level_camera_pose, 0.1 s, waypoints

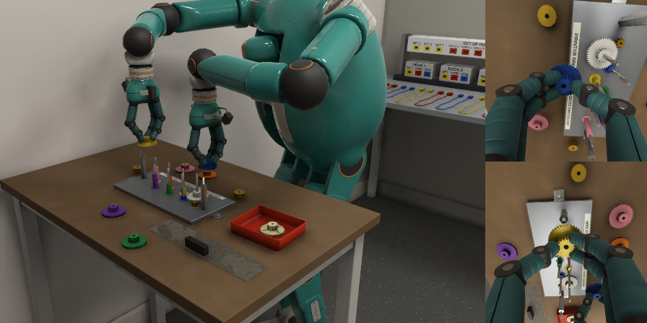R -248 369 1179, 1 100 1, 67 -1 74, 11, tips 0 -16 146, 12 11 147, -12 11 146. L -90 413 1119, 0 100 0, -67 0 -74, 10, tips 0 13 145, 12 -14 147, -12 -14 146. Base. Camera 506, 0 35 94, 100 0 0
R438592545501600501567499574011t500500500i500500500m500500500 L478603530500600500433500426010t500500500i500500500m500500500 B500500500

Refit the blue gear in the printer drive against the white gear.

R438592545501600500567499574000t500507498i500494498m500495498 L473601526501600500433501426000t500491497i500507498m500506498
